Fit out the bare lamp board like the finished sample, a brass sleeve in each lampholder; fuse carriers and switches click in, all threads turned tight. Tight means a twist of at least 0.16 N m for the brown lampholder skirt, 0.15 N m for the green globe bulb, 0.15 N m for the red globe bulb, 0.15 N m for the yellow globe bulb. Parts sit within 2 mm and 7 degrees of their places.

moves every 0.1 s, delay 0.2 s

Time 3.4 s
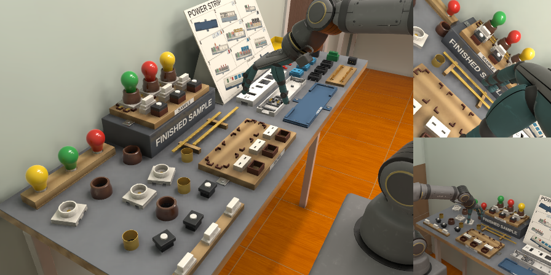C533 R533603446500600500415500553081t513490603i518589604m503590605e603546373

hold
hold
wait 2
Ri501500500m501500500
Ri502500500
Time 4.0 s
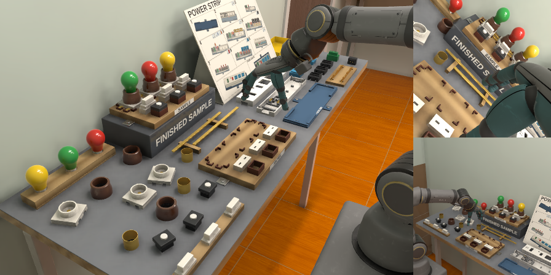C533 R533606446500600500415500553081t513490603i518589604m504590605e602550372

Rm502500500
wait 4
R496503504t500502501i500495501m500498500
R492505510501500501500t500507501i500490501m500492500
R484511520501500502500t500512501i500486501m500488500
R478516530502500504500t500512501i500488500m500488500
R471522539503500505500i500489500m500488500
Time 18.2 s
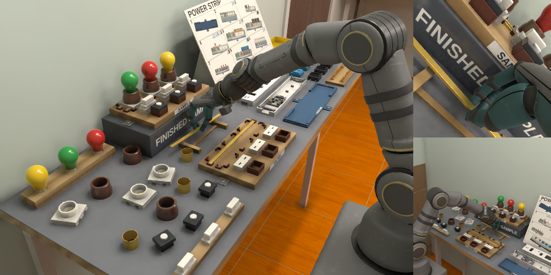C533 R496639474489599507416487552004t513531605i520549606m505547606e568558408

R551493470499500498500
R552500468
R547506471498500498500
R539510476t499507497i499496498m500496498
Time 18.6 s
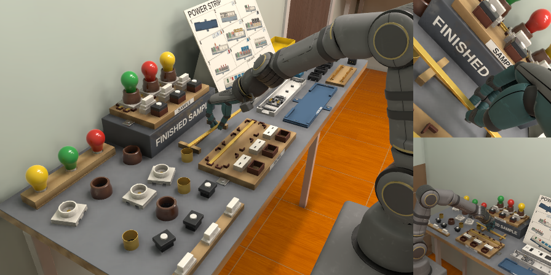C533 R509634466491599506415489552004t513531605i520549606m505547606e577552400

R528511484
R518511490
hold
R504504498
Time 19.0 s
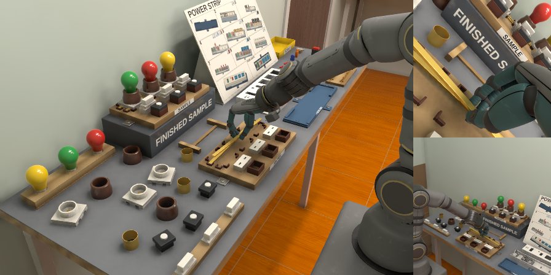C533 R521636459492600505415491552004t513531604i519548605m506547606e585549392

hold
hold
Ri500498500
hold
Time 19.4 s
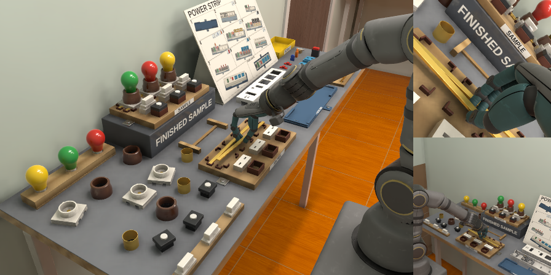C533 R523638458492600505415491552004t513531604i519548605m506547606e586549391

R499500500501499498500
R499500500504498497500
R498500499506497496500
R499501499
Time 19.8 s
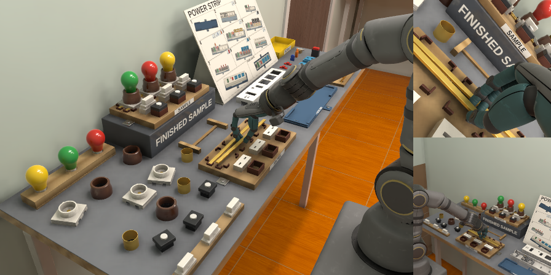C533 R523638458493600505415492552004t513531604i520548605m506547606e586549391

R499502500
R500502501
R500503501
R500504501
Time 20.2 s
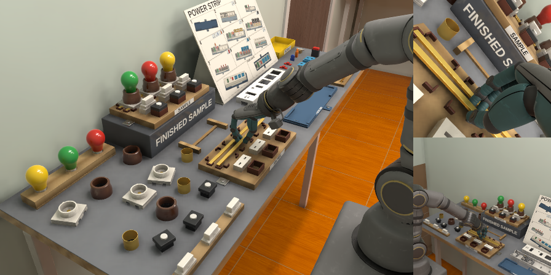C533 R523638458496599510414492550004t513531604i520548605m506547606e586549390

R500504500
hold
hold
hold
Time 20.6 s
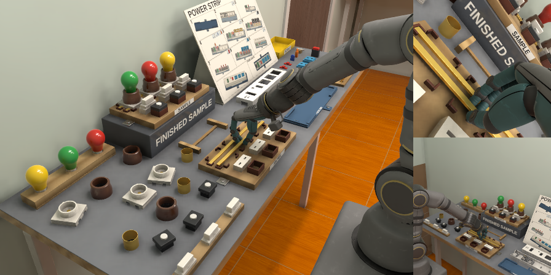C533 R523640458496599510414492550004t513531604i520548605m506547606e586549391

hold
R500500500500499500500
R499500500500497500500
Rt501507498i500496498
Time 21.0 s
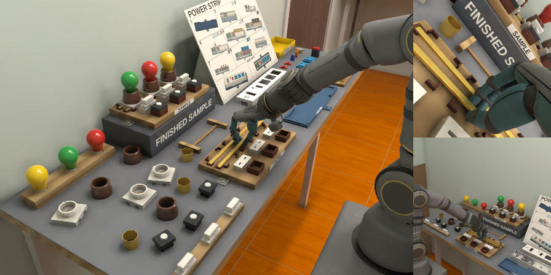C533 R523640458496599510414492549004t512531604i520548605m506547606e586549391

hold
hold
hold
R500498501499500501500
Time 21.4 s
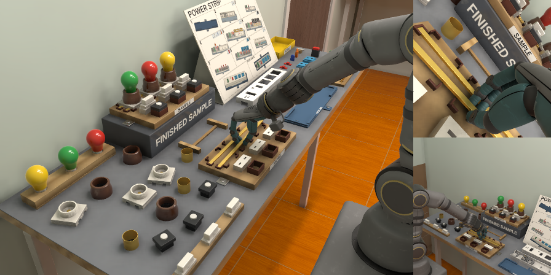C533 R523640457496599510412492547004t513531604i520548605m506547606e586549391

R500496501498500501500
R501495501497500502500
R500495501497500502500
hold
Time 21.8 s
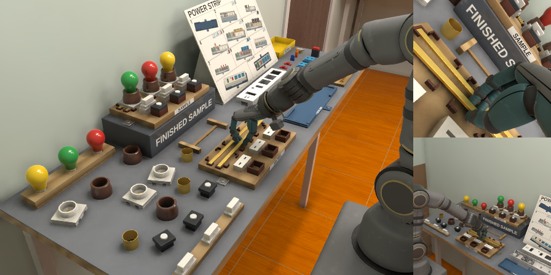C533 R523639458495600509412492547004t513531604i520548605m506547606e586549391

R500498501
R500499501499500500500
hold
hold
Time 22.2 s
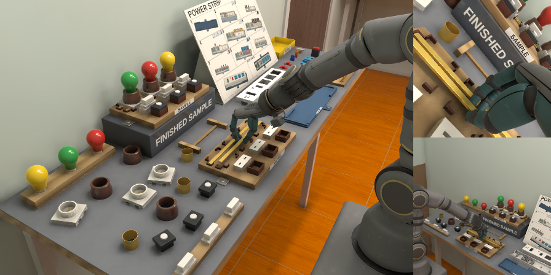C533 R523638458493600506412491548004t513531604i520548605m506547606e586549391

hold
R500500500
R500500500501501499500
R499500500503502498500
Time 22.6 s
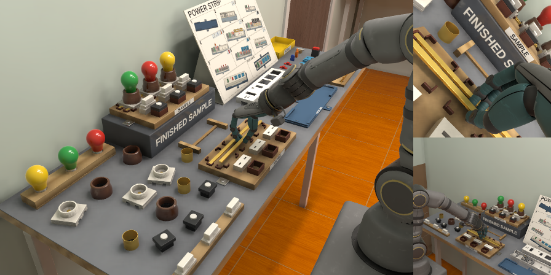C533 R523638458494600506412492548004t513531604i520548605m506547606e586549391

R499500500504503498500
R499501499
R500502500502501499500
R500502500
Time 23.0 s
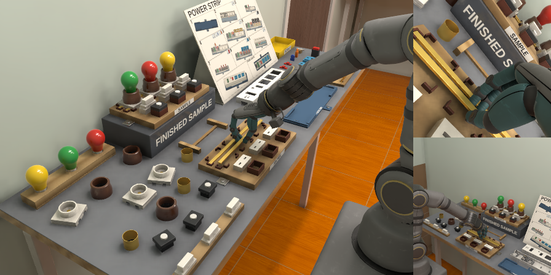C533 R523638458495600509413492549004t513531604i520548605m506547606e586549391

R500503501
R500503500
R500503501
hold
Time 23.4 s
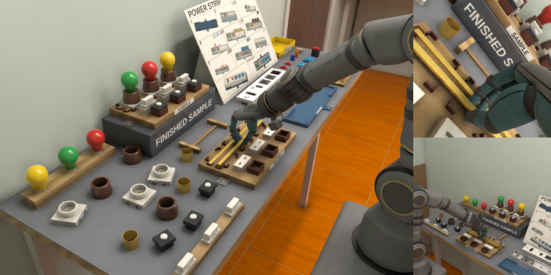C533 R523639458496599510413492549004t513531604i520548605m506547606e586549391

hold
hold
hold
R500501500t501504499i499499500m500498499
Rt499500500i500499500m500499500
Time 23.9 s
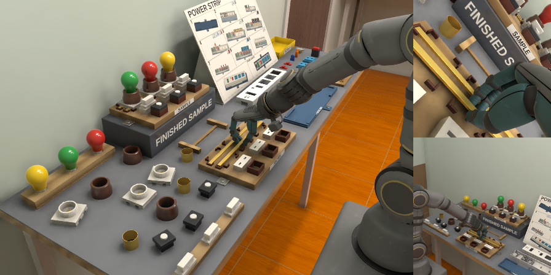C533 R523640458496599510413492549004t513531604i520548605m506547606e586549391

Rt500499500i500501500m500501500
Rt500498500i500501500m500502500
Rt500497500i500502499m500502499
Rt500496500i500503499m500502499
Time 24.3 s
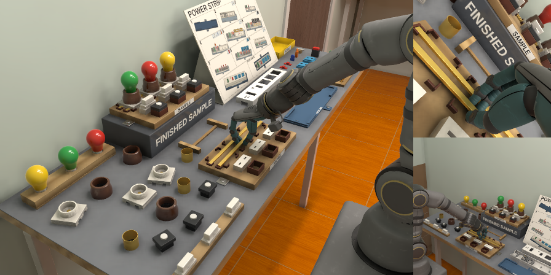C533 R523640458496599510413492549006t513530604i521549605m506549606e586549391

Rt500495501m500502500
Rt500494500i500501500
Rt500494501i500499501
Rt500494501
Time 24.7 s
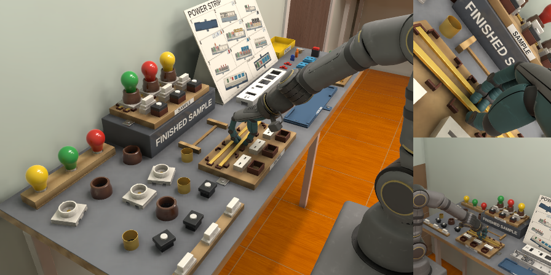C533 R523640458496599510413492549010t513529604i520552604m506551605e586549391

Ri500499500
Rt501495501
hold
Rt501495501
Rt501494501i500501500m500501500
R500500501497501502500
R500500502494503504500
Rt500495501
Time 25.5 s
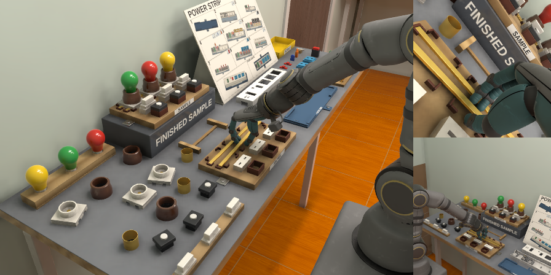C533 R523640458496599510413492549013t513526604i520551604m506552606e586549391

hold
Rt500496501
hold
R501500500t500497501
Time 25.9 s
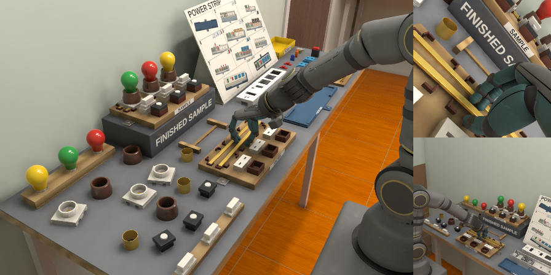C533 R523640458493600506415491552015t513524604i520551605m506553606e585549392

R502500499
hold
R502500499t500498501
R502501499
R502501499
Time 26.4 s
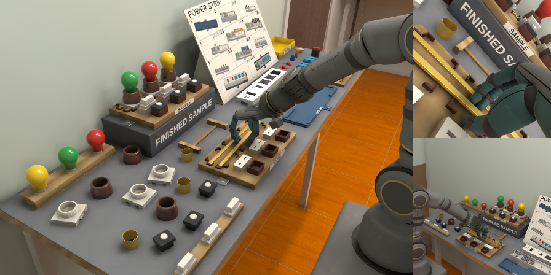C533 R523639458493600505415491552016t513524605i520552605m506553606e586549391

hold
Rt499497500
R498501501
R496501503
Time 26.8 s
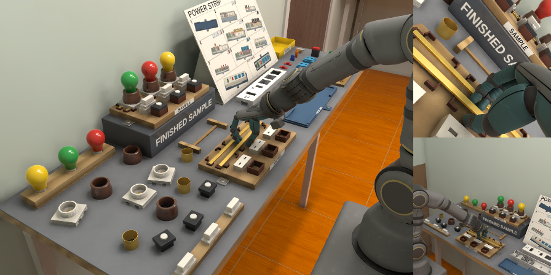C533 R524639457493600505415491552014t514525605i520552605m506553606e586549391

R495500503
hold
Rt499500500
hold
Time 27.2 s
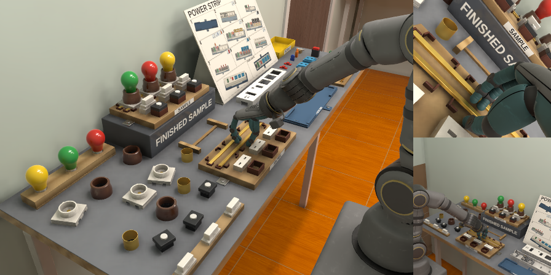C533 R523639458493600505415491552017t513523605i520552605m506553606e586549392

Rt499503500
hold
R499498501t499504500
R499494501t499504499
R496491503499500500500t500504499
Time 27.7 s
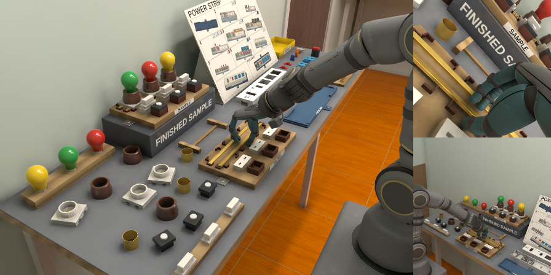C533 R523639458493600505415491552018t513522605i520552605m506553606e585549392

R492491505499500499500t500501499i500501500m500502499
R490496506m499501500
R492500505t500499500i500501501
R496502503i500501501
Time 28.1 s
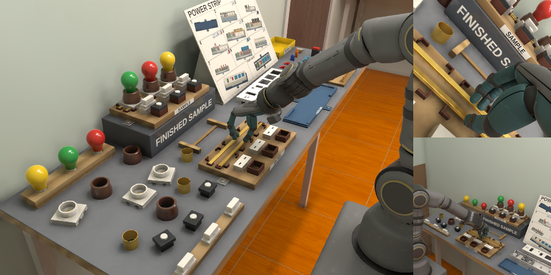C533 R521637459493600504415492552014t512526604i520552605m506553605e586549392

R499504501
R500504501
R500505501
R500504501
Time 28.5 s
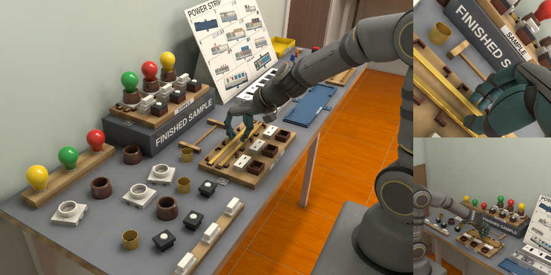C533 R520638459494600504415493552016t512525604i521553606m505554606e584550393

hold
R500502500
R499499500t500499501
R499497501
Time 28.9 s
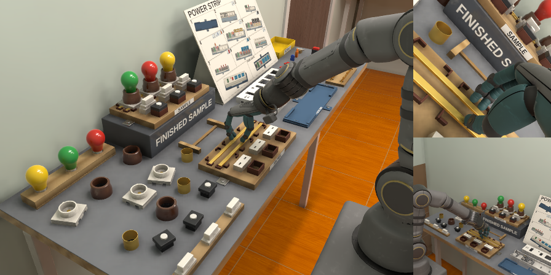C533 R520638459494600504415493552015t513526604i521553606m505554606e584550393

Rt500498501
hold
hold
R500499500t500500499
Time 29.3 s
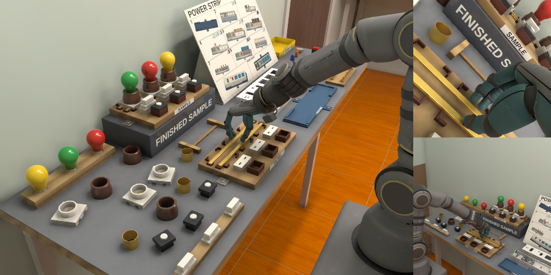C533 R520638460494600504415493552016t513525605i521553606m505554606e584550393

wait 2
R503498499
R505496497
R508496496500500501500
R508497495t500500501
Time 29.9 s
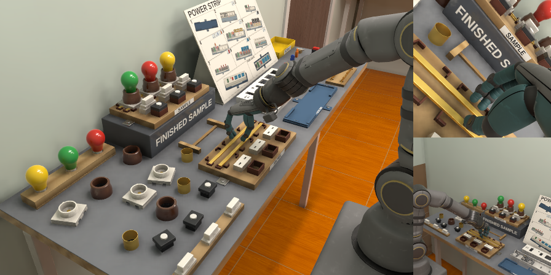C533 R520637459494600504415493552016t513525604i521553606m505554606e584550393

hold
R503500498500500501500
hold
hold
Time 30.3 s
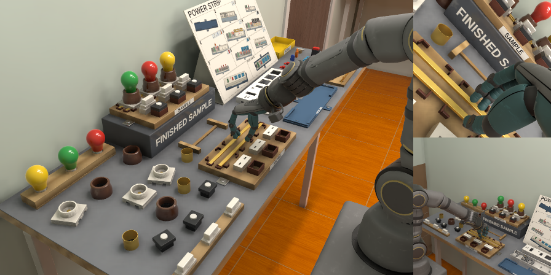C533 R523636458493600504415492552017t513524605i521553606m505554606e587549390

hold
hold
R500503500
R500506500
R500509500
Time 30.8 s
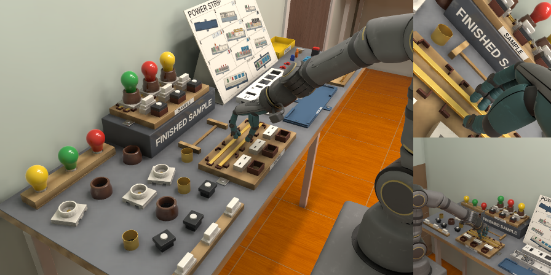C533 R523636458492600504415491552016t513525605i521553606m505554606e587549390

R500509500
R500507500
R500505501
R498503502
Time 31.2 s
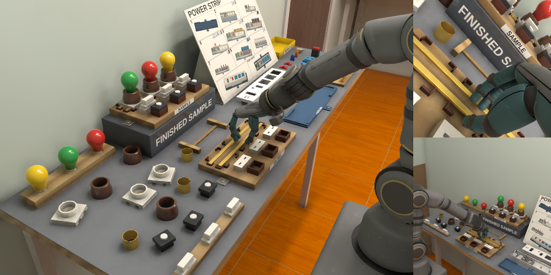C533 R523638458492600504415491552016t513525605i521553606m505554606e586549391

R497501503
R496501503
R496501503
Rt500501499
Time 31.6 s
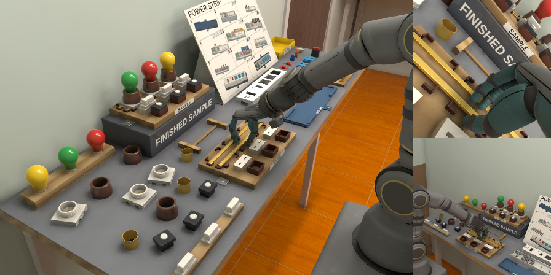C533 R523639458492600504415491552017t513524605i521553606m505554606e585549392

R497501502t500502499
hold
hold
R502500499i499502500m500501500
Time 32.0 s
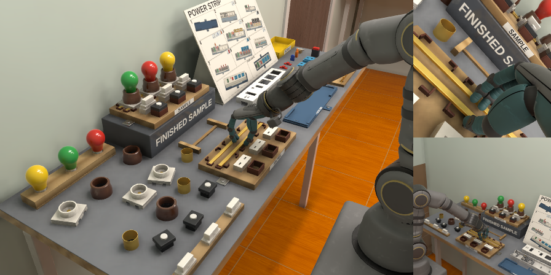C533 R522639458492600504415491552016t513524604i520553605m505553606e585550393

R504500497
R505500497
hold
R501500500i501500500
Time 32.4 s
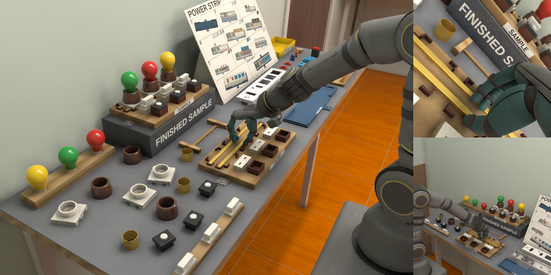C533 R522640458492600504415491552015t513525604i520553605m505553605e585550392

Rt500499500
hold
hold
R500495500
R498489499t500496501i500503500m500504500
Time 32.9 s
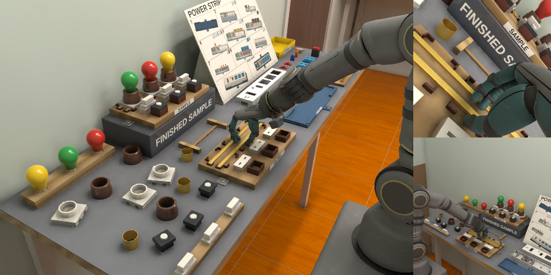C533 R523640458492600504415491552016t513525604i520554605m505554605e585549392

R491484494t500490501i500509500m500509500
R482483486500499499500t500486500i500514500m500514500
R468485475499499498500t500488500i500512500m500512500
R456487466499498498500
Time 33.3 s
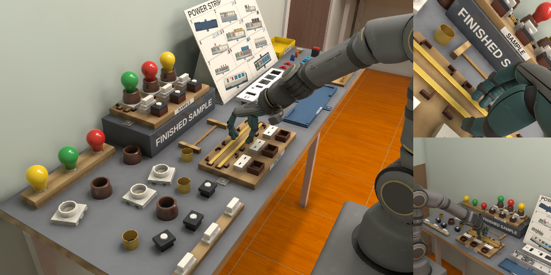C533 R522636457492600504415491552028t513519605i520559605m505560605e586549390

R446490459499498498500
R442493455499498498500
R440496454499498498500
R439498453
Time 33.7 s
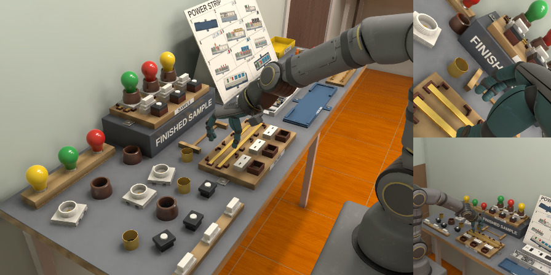C533 R508632446495600503414494550047t513510605i520569605m505569605e586549388

R439500453498499499500
R439501453498499499500
R441502454498498498500
R443504456
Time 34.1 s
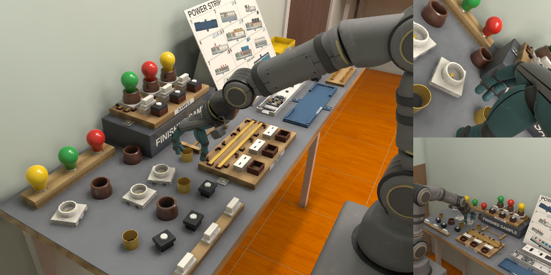C533 R491632433497600502413496549047t513509605i520569605m505569605e579550390

R449505460499498499500
R456507466
R468507475500499500500
R479507484
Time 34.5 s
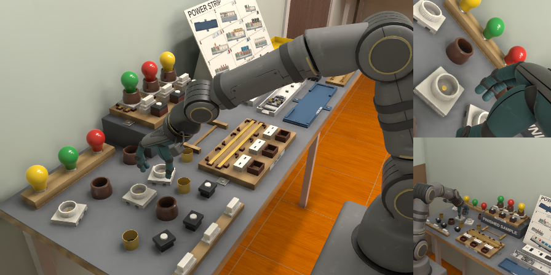C533 R471633417500600500412500547047t513509605i520569605m505569605e567554392

R489505492
hold
hold
hold
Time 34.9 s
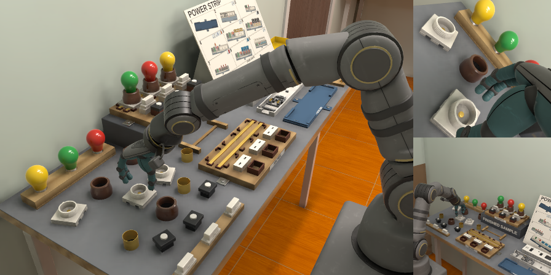C533 R464635411500600501411500546047t513509605i520569605m505569605e560557391

hold
hold
hold
R501499501
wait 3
R500503501499500499500
R499507502
R499512502
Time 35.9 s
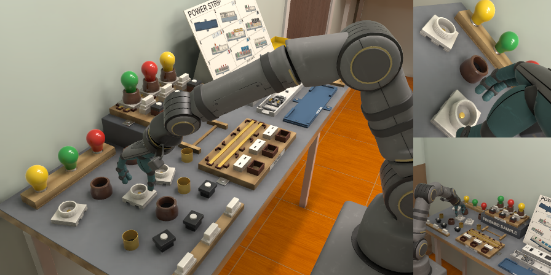C533 R464635411500600500411499546047t513509605i520569605m505569605e560557391

R499513502t500503500i500497500m500497500
R500512501t500506500i500495500m500495500
R500509501i500495500m500495500
Rt500505500i500495500m500495500
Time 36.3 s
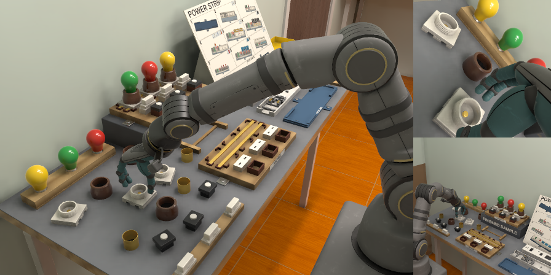C533 R464638412501600500411501546047t513509605i520569605m505569605e558558391

Rt500505500i500495500m500495500
Ri500495500m500495500
Rt500499500i499500500m500494500
Rt500507499i499497500m500497499
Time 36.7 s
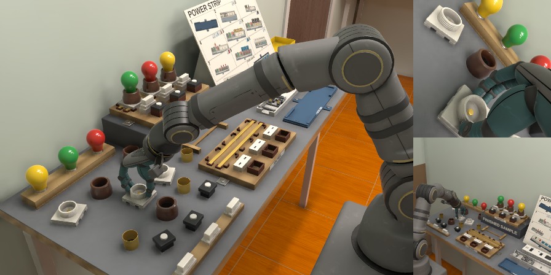C533 R464641412501600500411501546034t513516605i520562605m505563606e557559391

Rt501516496i499493498m500494497
Rt502523494i499490498m500492497
Rm500491497
Ri499489498m500489497
Rt501517496i499491498m500491497
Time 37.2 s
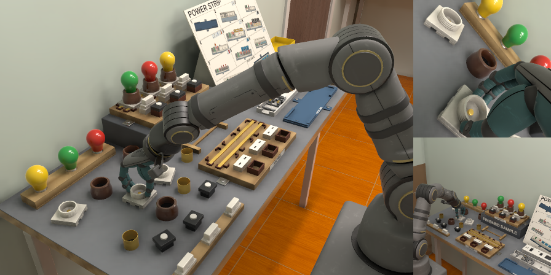C533 R464641412501600500411501546031t513517604i520561605m505561605e557559391

R500496501t501514497i499492499m500492498
R501491501
R505482505
R512474512
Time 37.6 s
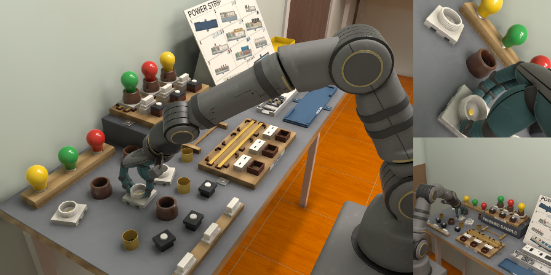C533 R464641412501600500411501546031t513518604i520560605m506561605e558559391

R523471523500501500500
R534472533t501517496i499491498m499491497
R544478542t501519495i499490497m499490497
R549483547500501500500t501521494i499489497m500489496
